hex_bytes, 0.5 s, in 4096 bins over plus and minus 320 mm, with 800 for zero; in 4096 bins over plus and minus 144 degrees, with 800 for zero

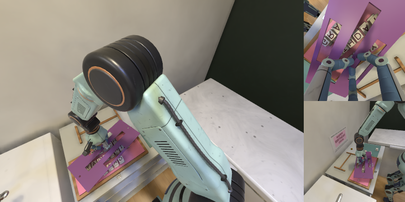R -250 630 277, 3 100 -4, -80 5 59, 17, tips 0 -9 140, 20 5 144, -20 4 144. Base. Camera 1544, 0 73 68, 100 0 0

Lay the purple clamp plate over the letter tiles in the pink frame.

8247B788080A8038E2FB9800800800800800800807802800800800800
